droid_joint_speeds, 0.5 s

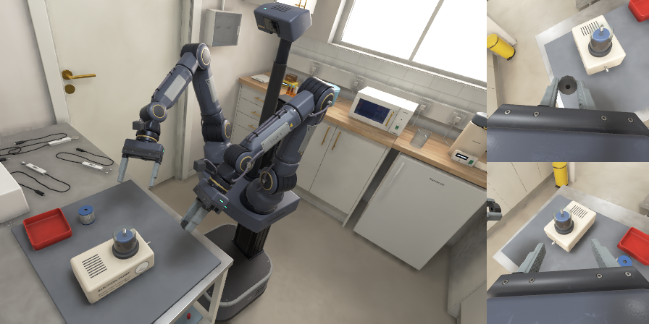R joints -30 22 -8 103 25 20 128, 525 24 219, 51 58 -64, 75 -66 0, 80. L joints -100 16 -101 123 -19 16 172, 472 234 204, 70 6 -71, -23 -92 -30, 31. Torso joints 492. Base. Camera 750 635 755, -62 -56 -55, -75 64 18

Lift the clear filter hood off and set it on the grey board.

[-0.23, 0.55, -0.16, -0.52, -0.06, 0.11, 0.26, 0.27, -0.01, 0.00, -0.01, 0.00, 0.00, 0.00, 0.00, 1.00, 0.000, 0.000, 0.000, 0.000]
